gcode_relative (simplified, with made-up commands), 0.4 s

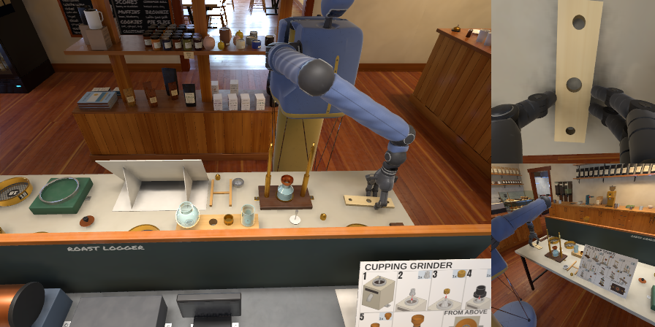R 683 160 822, 0 0 -100, -99 13 0, 51, tips 0 -38 176, 15 36 178, -15 36 178. Base. Camera 1480 -507 1763, -76 6 -65, 7 100 1

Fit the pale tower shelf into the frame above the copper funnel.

G91 G1 X0.4 Y0.3 Z19.2 A0.0 B0.0 C0.0 S35.7
M100 (index) 0.0 -1.1 -0.1
M100 (middle) 0.0 -1.5 -1.2
